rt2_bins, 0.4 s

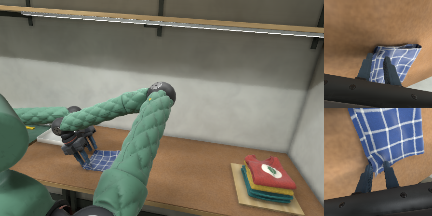R 615 36 31, 4 -46 -88, -6 -88 46, 24. L 739 48 36, -9 -49 -87, -3 -87 49, 24. Base. Camera -257 -395 680, 93 7 -35, 11 -99 7

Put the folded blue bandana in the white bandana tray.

0 129 147 129 151 127 129 199 129 139 131 152 127 128 199 128 128 128
